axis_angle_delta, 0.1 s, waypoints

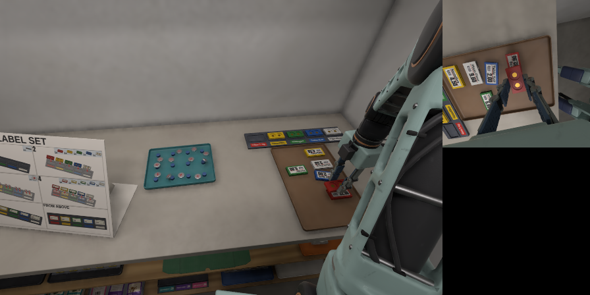R 442 -195 82, 0 0 -100, -96 -29 0, 35. Base. Camera 1 143 638, 71 7 -70, 10 -99 0

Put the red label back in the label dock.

position: 7.3 6.8 0.0; rotation: -0.13 -0.35 0.93 0.5; gripper: 3.1
base: 0.0 0.0 0.0
